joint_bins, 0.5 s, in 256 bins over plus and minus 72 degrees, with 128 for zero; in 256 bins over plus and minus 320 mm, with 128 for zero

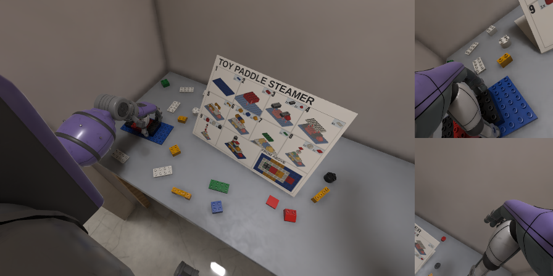R joints 131 44 -62 95 -100 107 -133, 494 -192 600, 0 0 -100, 100 0 0, 96, tips 15 -12 123, 21 106 124, 4 106 125, -13 107 122. L joints 13 35 14 90 38 -53 -6, 425 454 30, -1 2 -100, -99 -12 1, 68, tips 15 -4 124, 23 -87 125, 7 -87 125, -10 -42 57. Torso joints 474. Base. Head 30 55. Camera 127 36 613, 50 29 -82, 50 -87 0

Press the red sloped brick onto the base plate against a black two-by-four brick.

128 128 128 128 128 128 128 255 128 128 128 128 128 128 128 128 128 128 128 128 126 131 131 136 129 121 132 200 128 127 128 128 128 128 128 128 128 128 128 130 128 128 128 128 128 128
